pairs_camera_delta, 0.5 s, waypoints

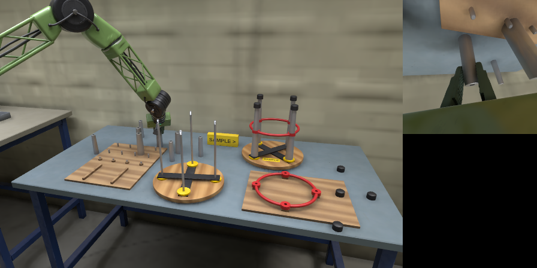R -216 -6 1416, -12 54 83, -97 10 -20, 25. Base. Camera 584, -2 -93 -37

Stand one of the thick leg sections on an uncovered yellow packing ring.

position x=+8 y=-35 z=-42 grip=-25 | base forward=+0 left=+0 turn_left=+0.0
